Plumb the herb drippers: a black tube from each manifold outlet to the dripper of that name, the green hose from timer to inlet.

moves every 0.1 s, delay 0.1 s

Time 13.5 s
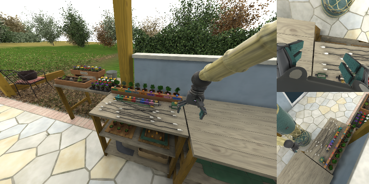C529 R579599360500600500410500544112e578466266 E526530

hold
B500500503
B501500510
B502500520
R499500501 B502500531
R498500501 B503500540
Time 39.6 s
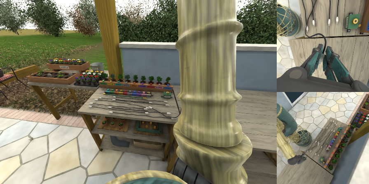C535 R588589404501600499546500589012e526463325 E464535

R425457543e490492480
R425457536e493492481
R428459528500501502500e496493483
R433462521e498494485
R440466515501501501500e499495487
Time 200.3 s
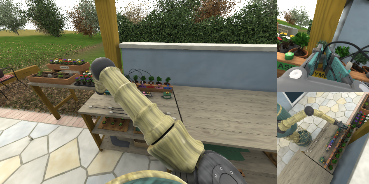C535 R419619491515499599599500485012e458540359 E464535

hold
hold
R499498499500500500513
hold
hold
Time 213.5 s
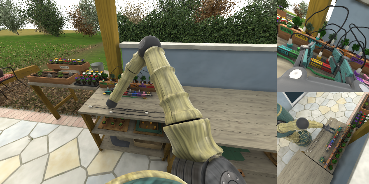C535 R451625444503512599599489498056e514521379 E464535

R532494477487489491500
R537501480488489491500e546472487
R538504482488489490500
R539504482488490490500
R539503481487490491500
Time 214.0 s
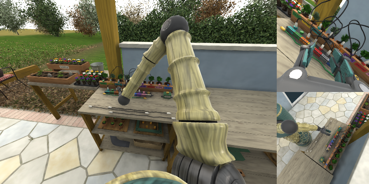C535 R472624431486538591593473526056e544500370 E464535

R539503481487490491500e545477478
R539503482488490491500e539476475
R538503482488489491500e535477474
R539504481487490491500e530476471
R539504481487490490500
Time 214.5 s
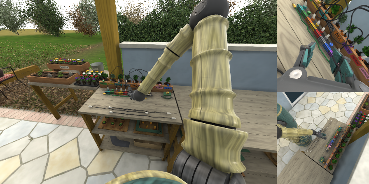C535 R493626420477561576580467551056e566488357 E464535

R538503482488490490500
R538502482488490490500
R539503482488490490500
R539503482487490490500
R539503482487490490500
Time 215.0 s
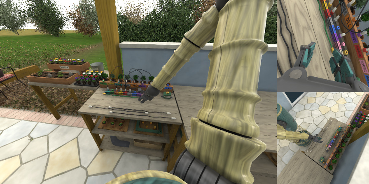C535 R512628411476579557563468571056e572479344 E464535

R539502482488490490500
R540503482488490490500
R540503483488490490500
R539503483487490490500
R539503483487490490500
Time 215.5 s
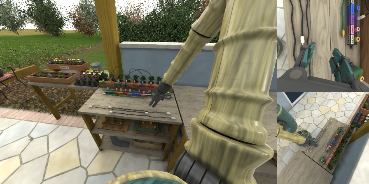C535 R534630400481593532542478588056e566469332 E464535

R538504483488490490500e477495500
R535506485488489490500e476499505
R532509486488489490500e472503511
R528511488489491490500e474506515
R526512489491493492500
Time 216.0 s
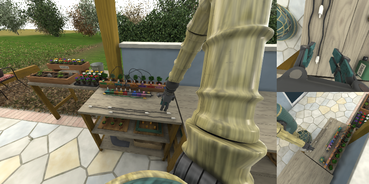C535 R554633391494600507521494598056e555468333 E464535

R520511492494495495500
R510506497
hold
R499499500500500499500
hold
